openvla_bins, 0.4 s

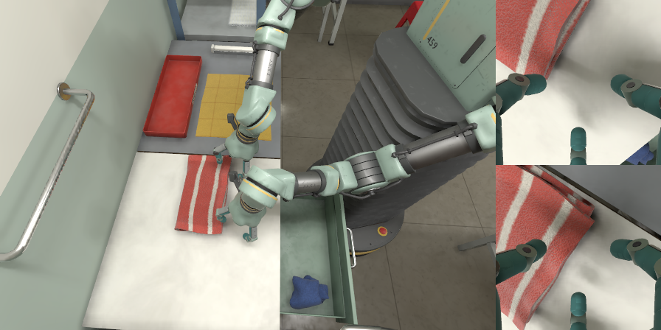R -43 -5 820, -26 48 84, 96 20 18, 71, tips 0 -44 147, 38 22 147, -38 22 147. L -24 157 738, -22 48 85, 54 -67 52, 72, tips 0 44 146, 38 -22 147, -38 -22 147. Base. Camera 1556, -1 -48 -88

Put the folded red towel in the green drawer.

125 127 129 132 127 127 129 128 128 128 128 128 128 128 128 128 114 119 132 130 125 131 129 128 128 128 128 128 128 128 128 128 128 128 128
